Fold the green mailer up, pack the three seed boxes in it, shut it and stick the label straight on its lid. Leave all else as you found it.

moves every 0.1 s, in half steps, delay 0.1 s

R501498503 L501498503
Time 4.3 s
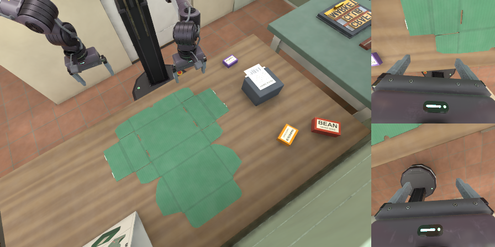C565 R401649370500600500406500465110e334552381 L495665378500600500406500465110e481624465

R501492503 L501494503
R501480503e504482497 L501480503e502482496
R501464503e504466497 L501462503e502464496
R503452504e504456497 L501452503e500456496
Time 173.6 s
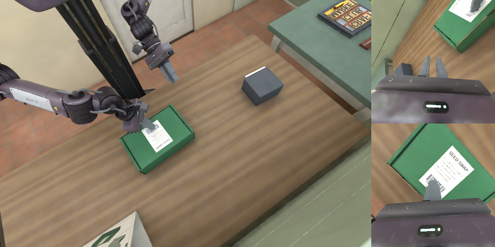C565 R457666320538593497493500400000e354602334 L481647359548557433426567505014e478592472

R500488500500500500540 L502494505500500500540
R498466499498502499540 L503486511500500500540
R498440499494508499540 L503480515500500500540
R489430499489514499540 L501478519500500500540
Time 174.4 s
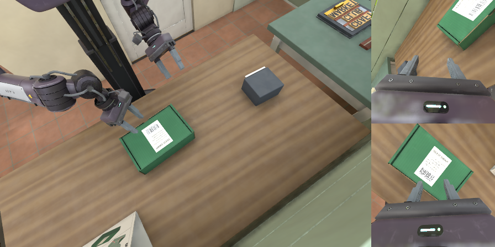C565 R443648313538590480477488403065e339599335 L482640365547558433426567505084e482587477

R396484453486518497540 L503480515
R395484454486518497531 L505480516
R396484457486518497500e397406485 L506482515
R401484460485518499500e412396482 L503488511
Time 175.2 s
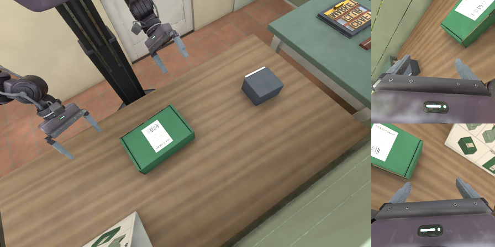C565 R407642297533582454453472416110e305567330 L483635368547558433426567505110e485582480

hold
hold
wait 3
R501500503 L498498504
hold
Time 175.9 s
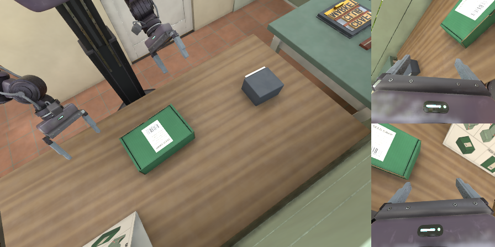C565 R407642297533582454453472416110e305567330 L483635368547558433426567505110e485582480

hold
hold
hold
hold
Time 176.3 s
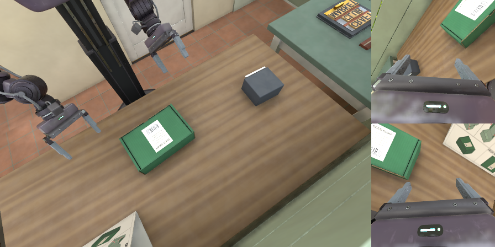C565 R407642297533582454453472416110e305567330 L483635368547558433426567505110e485582480

hold
hold
hold
hold
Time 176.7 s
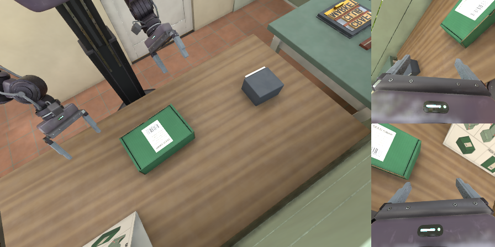C565 R407642297533582454453472416110e305567330 L483635368547558433426567505110e485582480

done
